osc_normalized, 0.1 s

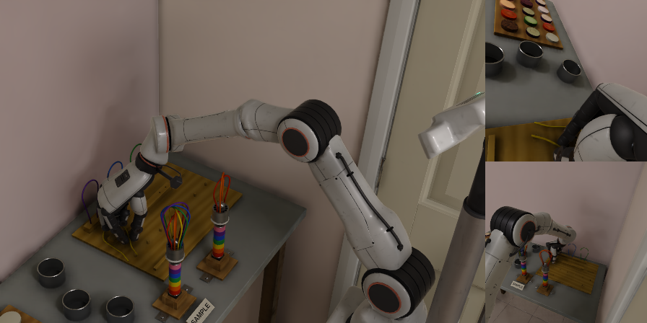R 716 32 24, -10 -5 -99, 64 76 -10, 0, tips 21 55 177, 23 77 179, 9 62 105, -14 57 94, -30 55 84. Base. Camera -148 1135 1395, 36 -69 -63, -86 -50 6

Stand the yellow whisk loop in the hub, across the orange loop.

[0.000, 0.000, 0.000, 0.000, 0.000, 0.000, 1.00, 0.005, 0.015, -0.005, 0.004, -0.013, -0.004, 0.000, 0.000, -0.025, 0.000, 0.000, -0.019, 0.002, 0.007, -0.022, 0.000, 0.000, 0.000]
